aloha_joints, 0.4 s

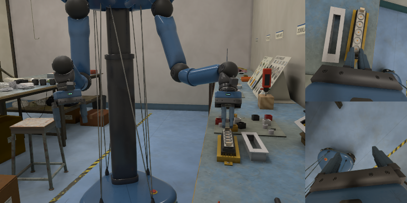R joints 10 0 115 8 -103 147, 463 -254 68, 21 9 -97, 42 -91 1, 94. L joints 17 20 81 24 -76 135, 651 299 64, 51 -26 -82, -46 -89 0, 15. Torso joints 651. Base. Camera 1495 -169 330, -96 22 -19, 23 97 -2
[0.302, 0.355, 1.412, 0.427, -1.331, 2.359, 0.16, 0.174, -0.001, 2.003, 0.132, -1.802, 2.573, 1.00, 0.651, 0.000, 0.000, 0.000]

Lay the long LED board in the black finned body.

[0.314, 0.344, 1.401, 0.465, -1.295, 2.313, 0.10, 0.175, -0.001, 2.003, 0.132, -1.802, 2.573, 1.00, 0.651, 0.000, 0.000, 0.000]
